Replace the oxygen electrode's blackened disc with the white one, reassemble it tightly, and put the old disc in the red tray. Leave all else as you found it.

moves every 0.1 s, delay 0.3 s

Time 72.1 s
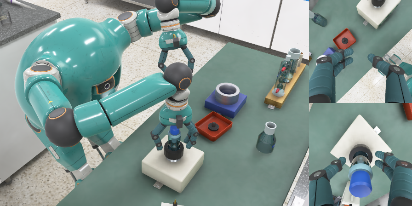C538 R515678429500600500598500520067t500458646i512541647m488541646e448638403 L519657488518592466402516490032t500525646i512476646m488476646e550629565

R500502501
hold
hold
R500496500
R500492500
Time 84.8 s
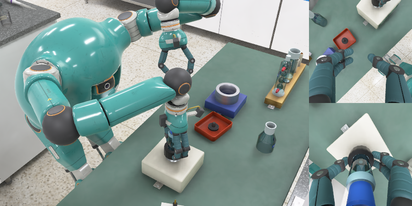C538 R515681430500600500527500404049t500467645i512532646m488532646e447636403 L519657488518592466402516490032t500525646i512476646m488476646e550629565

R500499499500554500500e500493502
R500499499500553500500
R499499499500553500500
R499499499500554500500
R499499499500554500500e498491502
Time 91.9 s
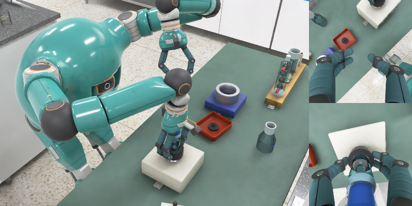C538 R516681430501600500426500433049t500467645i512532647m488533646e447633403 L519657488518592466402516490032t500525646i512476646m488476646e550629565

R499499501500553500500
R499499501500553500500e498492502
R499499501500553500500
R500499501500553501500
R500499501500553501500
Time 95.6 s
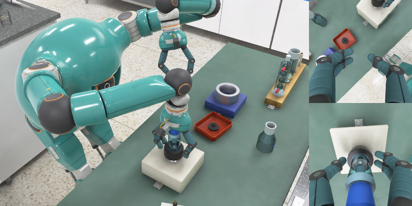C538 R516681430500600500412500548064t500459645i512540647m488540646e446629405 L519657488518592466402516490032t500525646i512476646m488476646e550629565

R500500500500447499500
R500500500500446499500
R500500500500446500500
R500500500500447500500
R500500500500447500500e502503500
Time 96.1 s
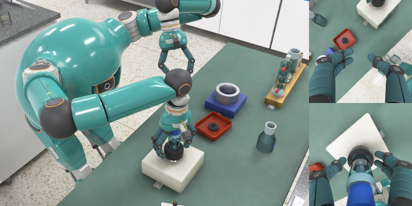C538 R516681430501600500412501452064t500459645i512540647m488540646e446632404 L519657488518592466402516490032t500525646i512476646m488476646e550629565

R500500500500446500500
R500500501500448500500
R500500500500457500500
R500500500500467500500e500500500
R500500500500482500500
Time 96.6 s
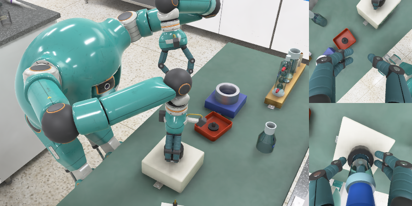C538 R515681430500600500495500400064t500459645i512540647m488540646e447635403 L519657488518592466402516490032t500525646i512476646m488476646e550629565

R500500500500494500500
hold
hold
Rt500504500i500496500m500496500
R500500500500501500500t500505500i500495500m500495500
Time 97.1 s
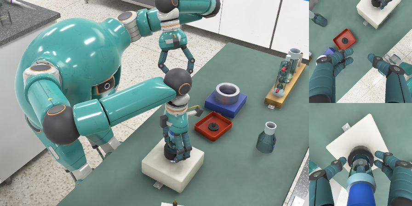C538 R515681430500600499543499410064t500459645i512540647m488540646e447636403 L519657488518592466402516490032t500525646i512476646m488476646e550629565

R500500500500503500500t500505500i500495500m500495500
R500500500500506500500t500505500i500495500m500495500
R500500500500515500500t500505500i500495500m500495500
R500500500500527500500t500499500i500495500m500495500
R500500500500539500500t500506499i500495499m500495499
R500500500500548500500t500521495i500485497m500485497
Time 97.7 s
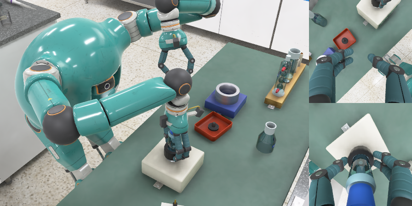C538 R516681430500600500540499409055t500463645i512536647m488535646e447636403 L519657488518592466402516490032t500525646i512476646m488476646e550629565

R500500501500552500500t500534488i500476493m500476493e498494501
R500500500500553500500t500536487i500473492m500473492
R500500500500553500500t500536486i500471491m500471491
R499499500500553500500
R499499500500553500500i500471491e499492502
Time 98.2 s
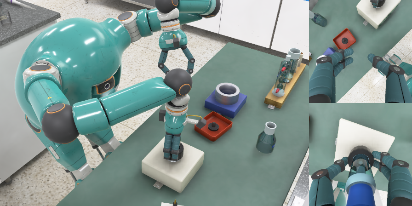C538 R516682430500600500466500406050t500466645i512533647m488533646e447635403 L519657488518592466402516490032t500525646i512476646m488476646e550629565

R499499500500553500500
R499499500500553500500
R499499500500554500500
R499499501500554501500
R499499501500553501500e499493502
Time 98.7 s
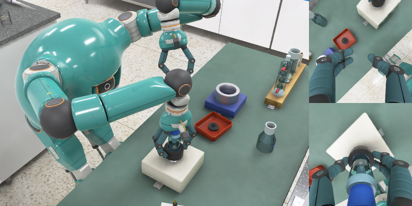C538 R516682430501600500403501477049t500467645i512533647m488532646e446632404 L519657488518592466402516490032t500525646i512476646m488476646e550629565

R499499501500553500500
R499499501500553500500
R499499501500553500500e500492503
R500499501500553501500
R500499501500553500500
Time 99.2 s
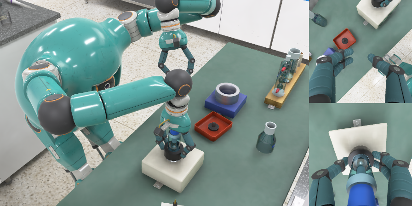C538 R516682429501600500429501570049t500467645i512533647m488532646e446629404 L519657488518592466402516490032t500525646i512476646m488476646e550629565

R500499501500553500500
R500499501500553500500
R500499501500552500500e499490504
R500499501500544500500
R500499501500533500500
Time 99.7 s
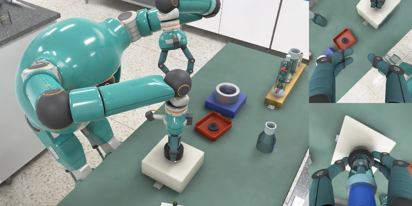C538 R515682429501600500520500598049t500467645i512533647m488532646e445626406 L519657488518592466402516490032t500525646i512476646m488476646e550629565

R501499501500518500500
R501499501500506500500
hold
hold
Rt500519495i500485497m500485497
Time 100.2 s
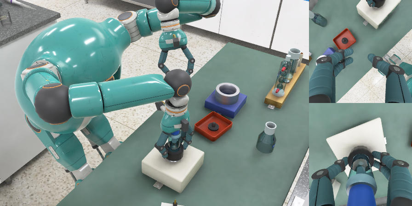C538 R515682430500600500578500562049t500467645i512533647m488532646e445623407 L519657488518592466402516490032t500525646i512476646m488476646e550629565

R500499500500499500500t500501500i500499500m500499500
R500499500500498500500t500499500i500501500m500501500
R500499500500496500500t500498500i500503500m500503500
R500500500500487500500t500497500i500504500m500504500
R500500500500475500500t500495500i500506500m500506500
R500500500500462500500t500495500
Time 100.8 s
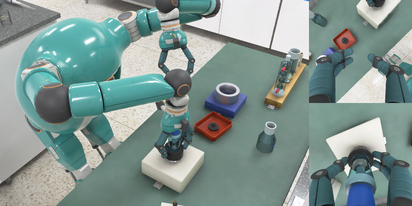C538 R515682430501600500578500563053t500464645i512534647m488534647e445623407 L519657488518592466402516490032t500525646i512476646m488476646e550629565

R500500500500453500500t500497500i500503500
R500501500500448500500
R500500500500447500500e502504499
R500500500500447500500
R500500500500447500500
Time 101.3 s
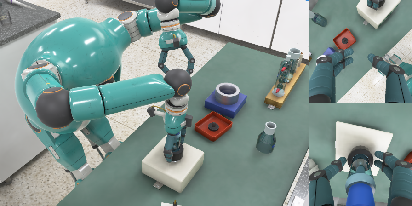C538 R515682430501600500525500597064t500459645i512540647m488540647e445625406 L519657488518592466402516490032t500525646i512476646m488476646e550629565

R500501500500448500500
R500500500500447500500e501504499
R500500500500447500500
R500499500500447500500
R500500500501448500500
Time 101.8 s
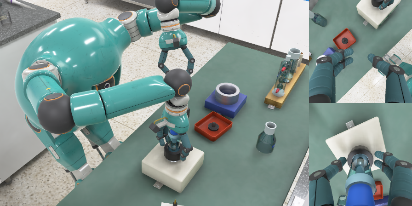C538 R515682430500600500433500574064t500459645i512540647m488540646e446629405 L519657488518592466402516490032t500525646i512476646m488476646e550629565

R500500500501447500500e501504499
R500500500500447500500
R500500501500447499500
R500501501500447499500
R500500499500447500500e500503499
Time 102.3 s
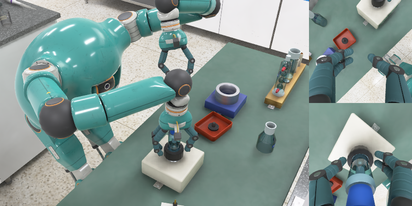C538 R515681429500600500401500483064t500459645i512540647m488540646e446631404 L519657488518592466402516490032t500525646i512476646m488476646e550629565

R500500500500448500500
R500500500500448500500
R500501500500447500500
R501500500500447500500
R500500500500447500500e501502500
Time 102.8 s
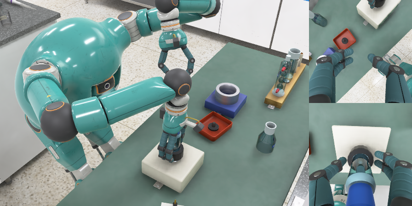C538 R515682430501600500460500408064t500459645i512540647m488540646e447634403 L519657488518592466402516490032t500525646i512476646m488476646e550629565

R500500500501447500500
R500499500501447500500
R500500500500449500500
R500501500500457500500
R500500500500467499500
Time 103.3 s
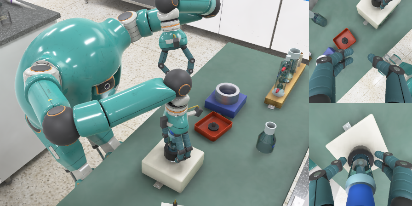C538 R515682430500600500555500417064t500459645i512540647m488540646e447637403 L519657488518592466402516490032t500525646i512476646m488476646e550629565

R500500500500482500500e499498500
R500500500500494500500
hold
hold
R500500500500501500500t500504500i500496500m500496500
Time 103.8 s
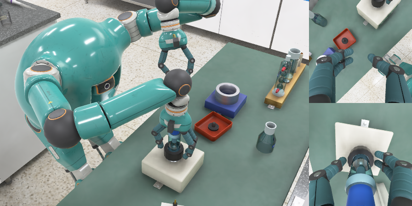C538 R515682430500600500593500462064t500459645i512540647m488540646e448639403 L519656488518592466402516490032t500525646i512476646m488476646e550629565

Rt500505500i500495500m500495500
R500500500500503500500t500505500i500495500m500495500
R500500500500506500500t500505500i500495500m500495500
R500500500500515500500t500505500i500495500m500495500
R500500500500526500500t500499500i500495500m500495500
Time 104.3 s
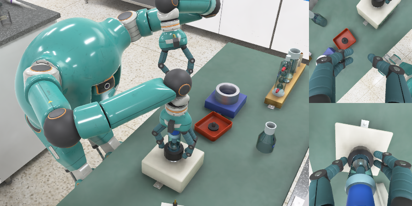C538 R516682430501600500592499462057t500462645i512537647m488537647e448638403 L519657488518592466402516490032t500525646i512476646m488476646e550629565

R500500500500539500500t500506499i500495499
R500500500500548501500t500520495i500485497m500486497
R500500500500552501500t500533489i500476493m500476493
R500500500500553500500t500536486i500473491m500473491e498493501
R500499500500553500500t500536486i500471491m500471491
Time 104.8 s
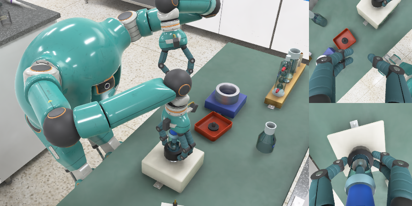C538 R516682430501600500564500423052t500464645i512533647m488533647e447638403 L519657488518592466402516490032t500525646i512476646m488476646e550629565

R500499500500553500500
R499499500499553500500
R499499500500553500500
R499499500500553500500e499492502
R499499500500553501500
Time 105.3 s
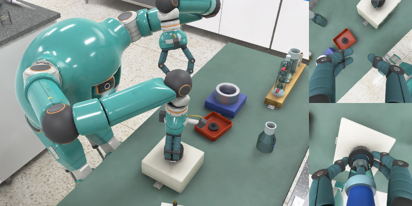C538 R516682430501600500470500404048t500467645i512532646m488532646e447635403 L519657488518592466402516490032t500525646i512476646m488476646e550629565

R499499501500553501500
R499499501500553500500
R499499501500553500500
R499499501500553500500e499492502
R499499501500552501500
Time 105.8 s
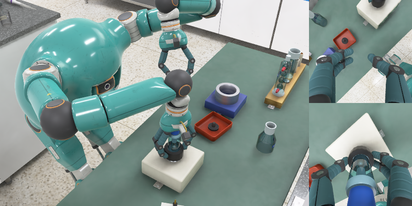C538 R516682429500600500404500473048t500467645i512532646m488532646e446632404 L519657488518592466402516490032t500525646i512476646m488476646e550629565

R500499501500552501500
R500499501500553500500
R500499501500552500500
R500499501500548500500e499492503
R500499501500543500500
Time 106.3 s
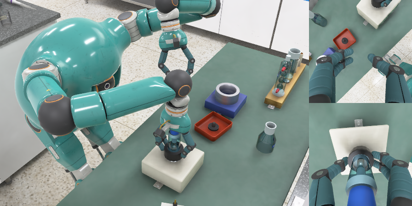C538 R516682429500600500425500566048t500467645i512532646m488532646e446630404 L519657488518592466402516490032t500525646i512476646m488476646e550629565

R500499501500537500500
R500499501500530500500
R501499501500524500500
R501499501501518500500
R501499501501511500500
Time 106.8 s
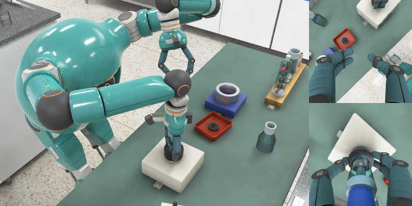C538 R515682429501600499495501600048t500467645i512532646m488532646e445627405 L519657488518592466402516490032t500525646i512476646m488476646e550629565

hold
hold
Rt500528491i500480494m500478494
Rt500510498i500493499m500492499
Rt500499500i500501500m500501500
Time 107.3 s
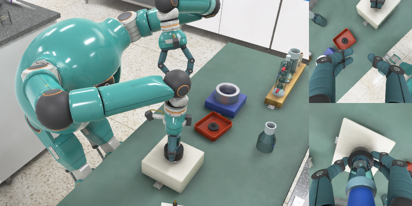C538 R515682430500600500514500599048t500466645i512531646m488533646e445626405 L519657488518592466402516490032t500525646i512476646m488476646e550629564

R503499500500502499500t500498500i500502500m500502500
R502499500500501500500t500498500i500503500m500503500
R501498500500500500500t500497500i500504500m500504500
R501492500500498500500t500489500i500515500m500511500
R500483499500497500500t500482500i500517500m500515500
R500472500500495500500t500487500
R500461500500492500500t500495500
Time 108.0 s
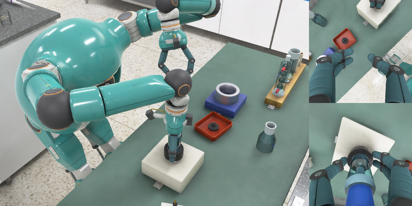C538 R516682430500600500515500599056t500462645i512534647m488536647e445626406 L519657488518592466402516490032t500525646i512476646m488476646e550629565

R500451500499490500500e502480511
R499446500499489499500e501478512
R491450505498486496500e491480507
R481458508496484493500
R471473512493484489500
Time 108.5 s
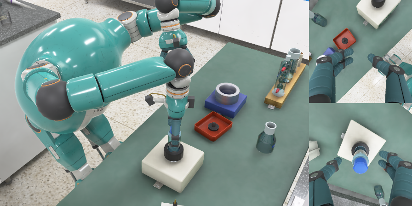C538 R515664430501600500503500600085t500448645i512550647m488550647e445620409 L519657488518592466402516490032t500525646i512476646m488476646e550629565

R466486514492484487500
R467493514492486488500
R472495512493488490500
R480496509494491492500
R486498506496494495500
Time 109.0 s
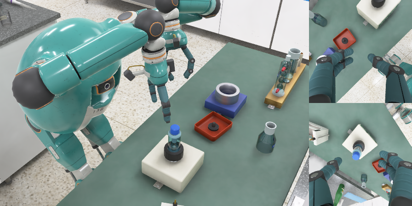C538 R504645434518598492476512596085t500448645i512551647m488550647e432613407 L519657488518592466402516490032t500525646i512476646m488476646e550629565

R493499503
hold
R501500500500500500500
hold
hold
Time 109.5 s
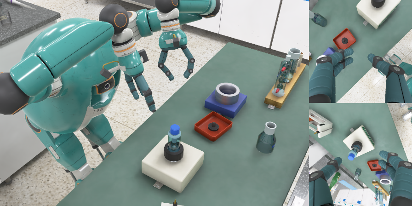C538 R494643438532594487465525590085t500448645i512551647m488550647e420614404 L519657488518592466402516490032t500525646i512476646m488476646e550629565

hold
hold
hold
hold
hold
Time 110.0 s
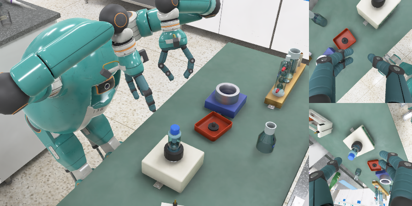C538 R494643438532594487465525590085t500448645i512551647m488550647e420614404 L519657488518592466402516490032t500525646i512476646m488476646e550629565

hold
hold
hold
hold
hold
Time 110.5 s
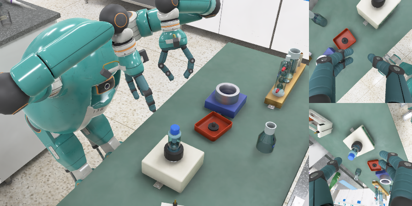C538 R494643438532594487465525590085t500448645i512551647m488550647e420614404 L519657488518592466402516490032t500525646i512476646m488476646e550629565

done
